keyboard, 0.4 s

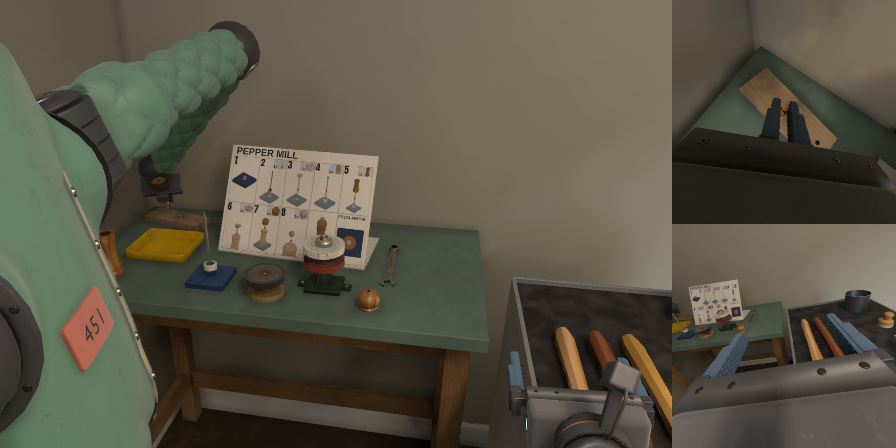R 273 432 520, 22 7 97, 97 -8 -21, 110. L -517 635 1550, -13 71 69, 98 0 19, 11. Base. Camera 721, 0 42 91, 100 1 0

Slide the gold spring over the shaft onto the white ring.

R> s1 L> d39 r28 s72 e7 x3
